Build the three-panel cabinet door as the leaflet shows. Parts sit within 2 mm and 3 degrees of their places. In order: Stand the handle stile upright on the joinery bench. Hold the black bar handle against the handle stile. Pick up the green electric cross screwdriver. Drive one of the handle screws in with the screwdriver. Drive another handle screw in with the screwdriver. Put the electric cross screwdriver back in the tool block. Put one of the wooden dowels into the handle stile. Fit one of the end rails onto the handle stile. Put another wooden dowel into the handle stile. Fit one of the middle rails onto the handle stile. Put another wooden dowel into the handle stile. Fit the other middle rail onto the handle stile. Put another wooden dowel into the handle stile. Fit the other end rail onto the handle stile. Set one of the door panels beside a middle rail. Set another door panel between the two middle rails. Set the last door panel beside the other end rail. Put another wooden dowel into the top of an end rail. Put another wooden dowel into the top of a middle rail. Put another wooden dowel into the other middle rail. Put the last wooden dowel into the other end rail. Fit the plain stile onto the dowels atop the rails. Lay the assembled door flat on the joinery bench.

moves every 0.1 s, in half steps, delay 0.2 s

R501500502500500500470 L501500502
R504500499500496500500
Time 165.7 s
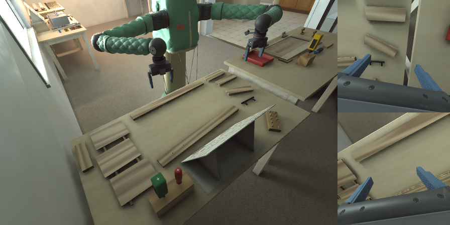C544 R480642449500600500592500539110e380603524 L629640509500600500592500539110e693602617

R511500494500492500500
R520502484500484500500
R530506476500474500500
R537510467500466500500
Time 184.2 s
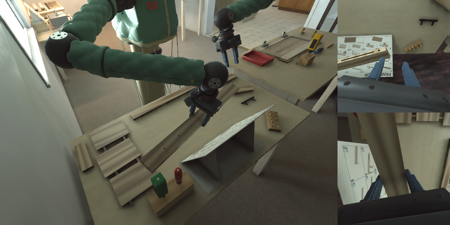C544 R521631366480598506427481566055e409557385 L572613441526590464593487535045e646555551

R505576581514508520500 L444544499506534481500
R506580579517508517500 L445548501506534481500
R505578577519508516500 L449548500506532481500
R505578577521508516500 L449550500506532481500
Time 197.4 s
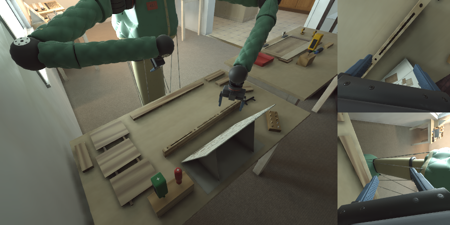C544 R464610456453564561461423551080e368562395 L580672427500600500592500462104e634560523

L595518527500462500500
L596522529500462500500
L592526534500462500500e515512541
L592530541502460499500e515508539
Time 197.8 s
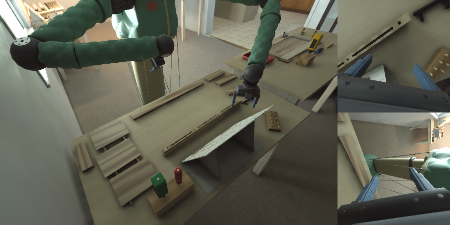C544 R464610456453564561461423551080e368563394 L600675432499600500599501488104e640561535

L582530549500462500500
L573534560499460498500
L557530575499460498500
L539528584500462500500e517506562
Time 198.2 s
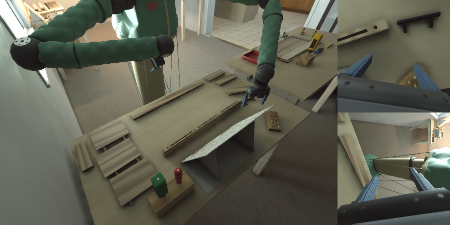C544 R464610456453564561461423551080e368563395 L618681441499600500599501516104e643563545

L524524587500464500500
L512518585500466500500
L500514570500474500500
L496508546500484500500
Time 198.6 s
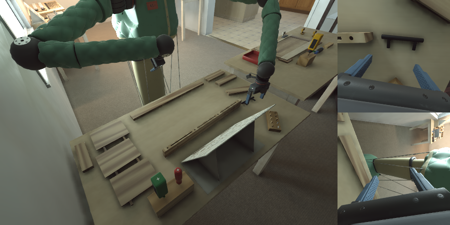C544 R465610456453564561461423551080e368562395 L625686457500600500591500542104e647564560

L496504523500492500500
hold
hold
hold
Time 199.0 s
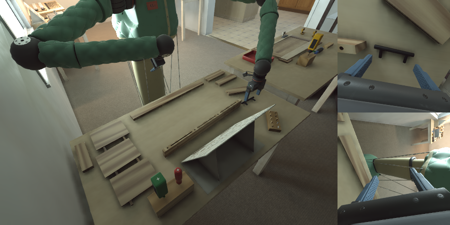C544 R465610456453564561461423551080e368562395 L625688466500600500585500552104e649565569

hold
hold
L498500501
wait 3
L498510501
L498520501
L496532501
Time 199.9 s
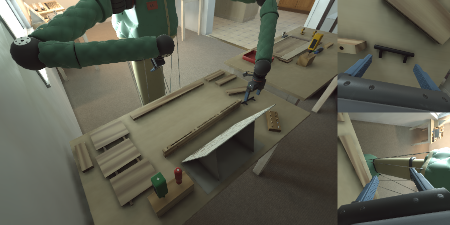C544 R465610456453564561461423551080e369562394 L625688465500600500586500552104e649565569

L496540501e492520479
L496540501e492516473
L498534501e493518481
L498522501
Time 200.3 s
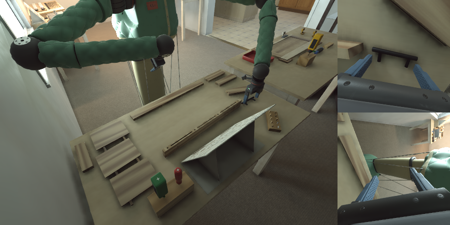C544 R465610456453564561461423551080e369562395 L625694465500600500586500552104e648568567

L499512503
L498506501500500500500
hold
hold
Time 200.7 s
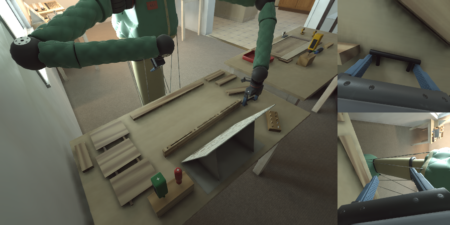C544 R464610456453564561461423551080e369562394 L625698465500600500586500552104e647570565

hold
L500502500
L500500500
hold
L498498501
L499498503
hold
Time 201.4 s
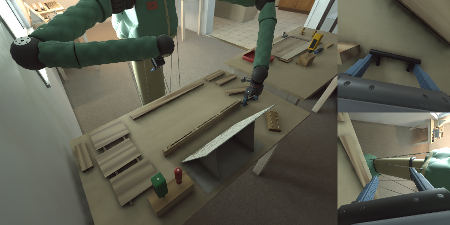C544 R465610456453564561461423551080e369562394 L625698465500600500586500552104e647570565

hold
R503500490499500498490 L500500500500500500460
R507500474 L500500500500500500460
R513502448497502497500 L498500501500500500460
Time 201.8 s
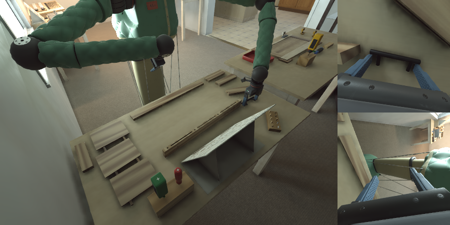C544 R465610456453564561461423551080e368562395 L625698465500600500586500552104e647570565

R517504425494502496500 L499500503500500500460
R519510408491502493500e501488497 L499494503500500500460
R519514397490502489500e497488499 L499486503500500500490
R517518391488502485500e498492501 L498472501500500500490
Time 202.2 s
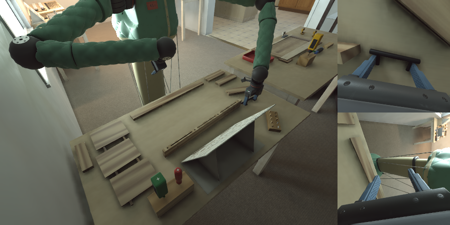C544 R468610443455567559459426553070e368562395 L625697465500600500586500552086e647570565

R515522386486502484500e496496501 L498462501500500500490
R513524384486502484500e498498501 L500456500
R511524385487504483500e498496501 L501458502
R508524384487504483500 L499468503
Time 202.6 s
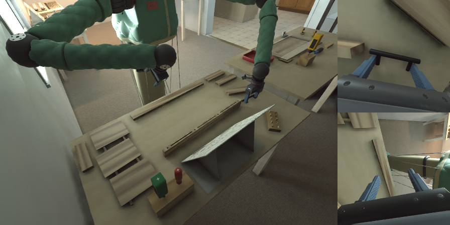C544 R472614420464576554454435560070e367559395 L625691465500600500586500552086e648567567

R506524383487504481500 L499480503
R505524387487504481500 L499490503
R503524386487504481500
R504522383487504481500e506502498
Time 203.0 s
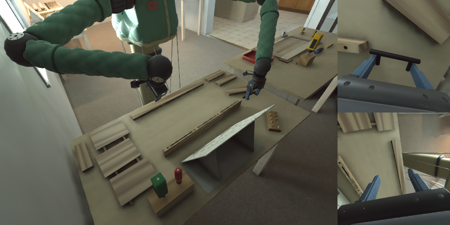C544 R473619396475583549448446566070e365559395 L625685465500600500586500552086e649564569

R501520382489504481500e506500498
R500518385488504479500e508502497
R499518383488504479500e509504497
R499516381488506479500e513506495
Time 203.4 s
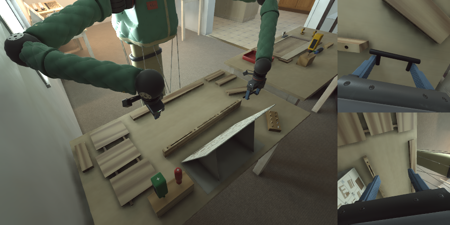C544 R474622372488589543444458571070e365559396 L625685465500600500586500552086e649563569

R498514386490506478500e517508494
R496514384489506476500e519508493
R496512384489504476500
R495510382489506476500
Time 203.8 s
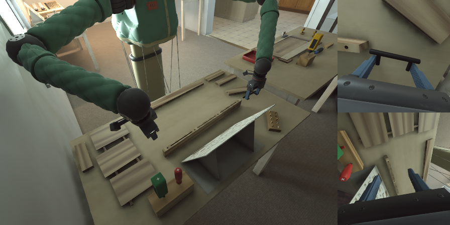C544 R474625347503593537441472576070e366560395 L625685465500600500586500552086e649563569

R496514384489506476500
R498518390491506476500
R503524392491506476500
R509536409492506477500e555524486
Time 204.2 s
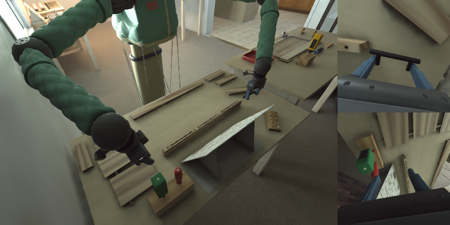C544 R473627326518593532441485579070e371562394 L625685465500600500586500552086e649563569

R514546433493504481500
R520552467495502487500
R523554494
R519544506
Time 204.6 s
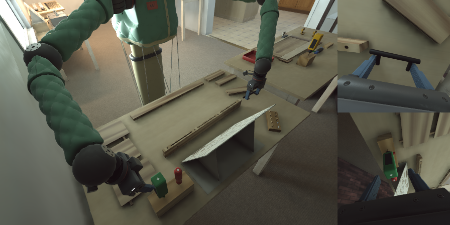C544 R474635305534590526442498582070e379567392 L625685465500600500586500552086e649563569

R514530508
R507514506
hold
hold
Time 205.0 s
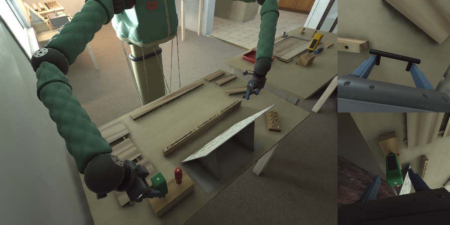C544 R477644305535590526442499582070e383572391 L625685465500600500586500552086e649563569

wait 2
R502508506
R507520508
R513536512
R516546513
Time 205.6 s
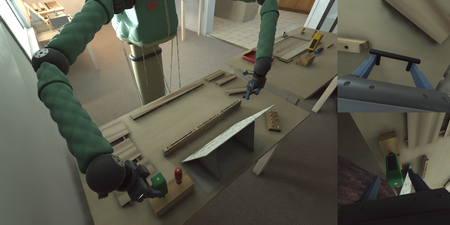C544 R478645306535590525442500582070e383572391 L625685465500600500586500552086e649563569

R518554515e526522501
R520554514499500498500e529520498
R516540513e523518500
R508528510
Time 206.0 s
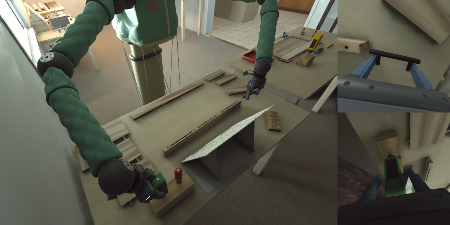C544 R482654308536590526442500582070e386576392 L625685465500600500586500552086e649563569

R505512507
R501506504
hold
hold
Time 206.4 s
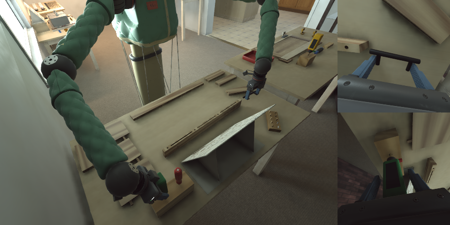C544 R483659309536590525442500582070e388579392 L625685465500600500586500552086e649563569

hold
hold
R499498503
hold
hold
R501498502
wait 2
R499500503498500501460
R499500503498500501460
R499500503500500500460
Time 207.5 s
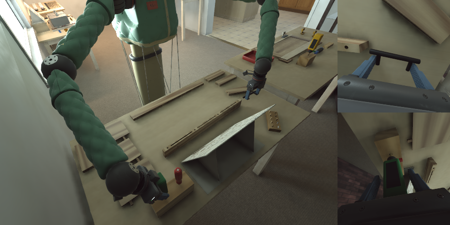C544 R483659309536590525442500582070e388579392 L625685465500600500586500552086e649563569

R499500503500500500460
R499500503500500500460
R499500503500500500490
R499500503500500500490
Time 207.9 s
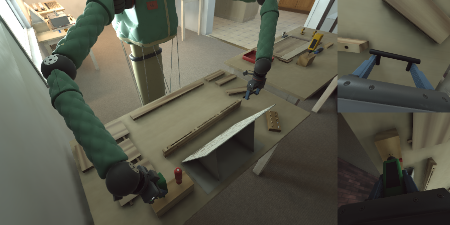C544 R483659309536590525442500582042e388579392 L625685465500600500586500552086e649563569

R501500502500500500490
R501494502
R499484503
R499466503
R499446503 L499500503
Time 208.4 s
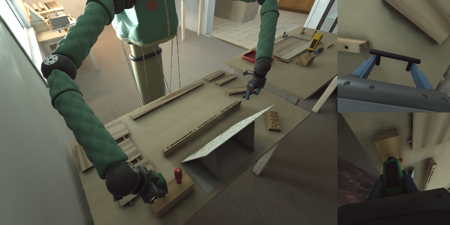C544 R483659309536590525442500582042e388579392 L625685465500600500586500552086e649563569

R499432503
R500426504e495470493
R504426516e488468496
R505422532e478468498
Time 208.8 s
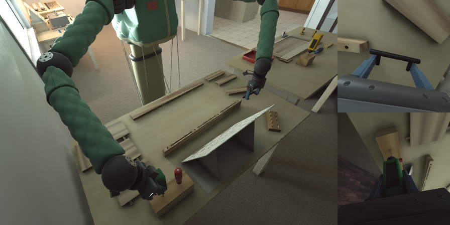C544 R483650309536590525442500582042e385575392 L624685465500600500586500552086e649563569

R509424554503498501500
R517426575505498502500
R528432592507498502500
R537442599507498502500
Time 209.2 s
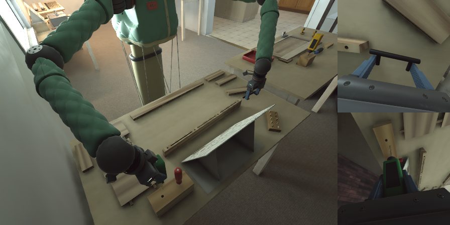C544 R484635315535590525442500582042e378568392 L624685465500600500586500552086e649563569

R548452600508498504500e496486500
R556462599508498504500e511488494
R564472598505498502500e517496494
R570480598505496502500e529504491
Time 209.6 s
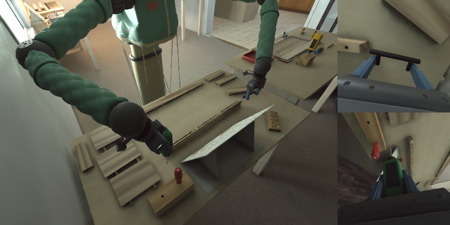C544 R492623334533590530441495581042e372564393 L624685465500600500586500552086e649563569

R573488594505498502500e540506487
R578494590507498502500e548510486
R583500587e554510484
R584504582504498500500e560510484
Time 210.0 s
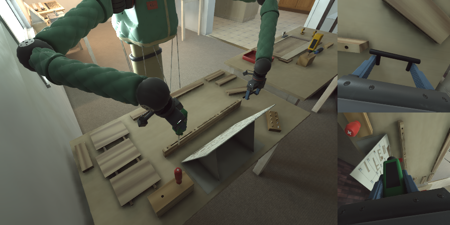C544 R505618353531589533440491580042e376564392 L625685465500600500586500552086e649563569

R588506583
R589508578503498501500
R570510564
R535506532
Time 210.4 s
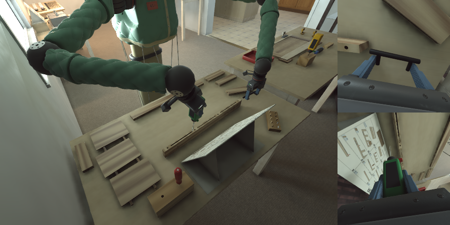C544 R523619370530588536439488579042e386566389 L625685465500600500586500552086e649563569

hold
hold
hold
hold
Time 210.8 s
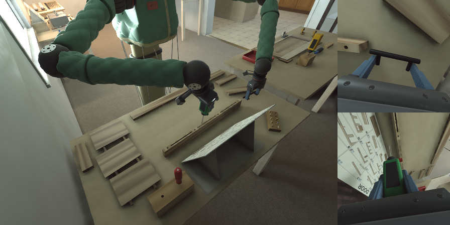C544 R532621378529588537439487578042e394568388 L625685465500600500586500552086e649563569

hold
R498500501
hold
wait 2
R536506529e538504494
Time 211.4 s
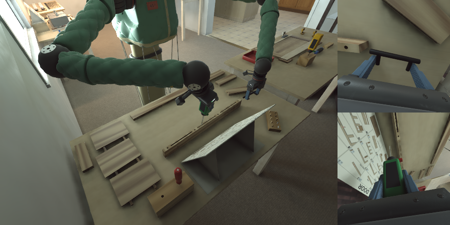C544 R532621378529588537439487578042e394568388 L625685465500600500586500552086e649563569

R576514555e569510491
R601520571e593516491
R598518564500500500500e594520495
R598520562e596522499
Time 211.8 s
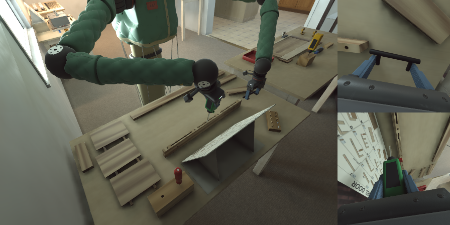C544 R542623385529588537439487578042e400569387 L625685465500600500586500552086e649563569

R596522558e597522503
R598522558e605520506
R601522554499500498500e606518510
R604524551497500497500e607516514
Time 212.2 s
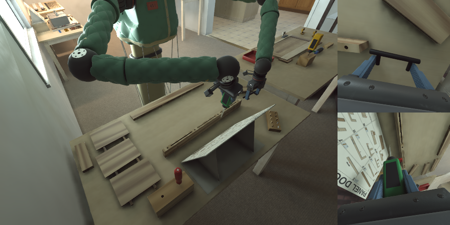C544 R563628397529588537439487578042e419573387 L625685465500600500586500552086e649563569

R602524545e607516518
R604522540497500497500e609518524
R606524538497500497500e611518529
R606524533497502497500e611516534
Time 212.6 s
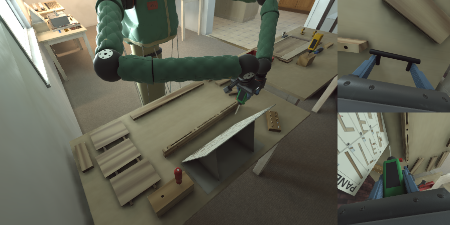C544 R585633407529588536439488578042e440576389 L625685465500600500586500552086e649563569

R608522528495502498500e613512539
R610522521494502496500e615510545
R612522514494500496500e615506551
R610520504494502496500
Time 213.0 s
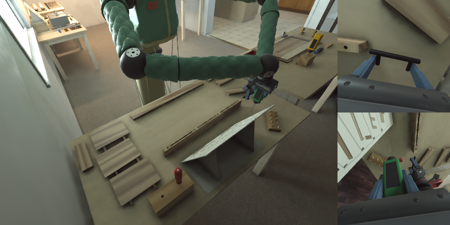C544 R608638413531589534439491579042e462579396 L625685465500600500586500552086e649563569

R609518496492502495500
R603518485492502495500
R592520479494502496500
R567524479494502496500
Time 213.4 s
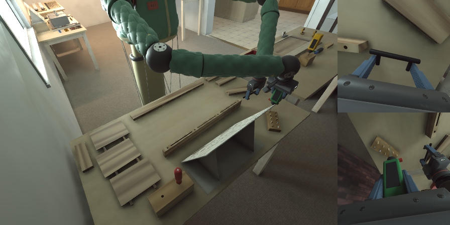C544 R632643414533590530439496579042e485580407 L625685465500600500586500552086e649563569

R541526485
R515524488
R502516493
R497508497
